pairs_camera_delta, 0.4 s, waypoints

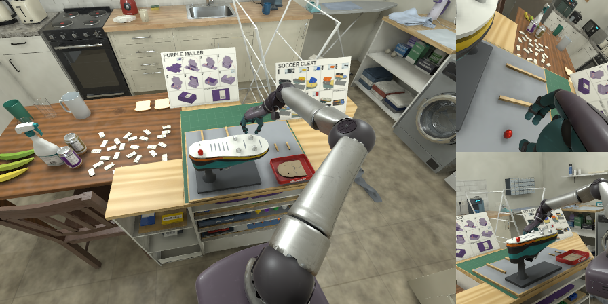R 107 -98 950, 0 66 75, -98 -16 14, 31, tips 15 24 124, 24 69 126, 6 70 125, -10 40 66, -22 39 59. Base. Camera 769, 0 -65 -76

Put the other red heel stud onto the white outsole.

position x=+0 y=+39 z=+43 rotation rx=+0.4 ry=-4.3 rz=-4.9 grip=+1 thumb thumb_x=+0 thumb_y=+0 thumb_z=+0 index index_x=+0 index_y=+0 index_z=+0 middle middle_x=+0 middle_y=+1 middle_z=+0 little little_x=+1 little_y=+0 little_z=+0 | base forward=+0 left=+0 turn_left=+0.0
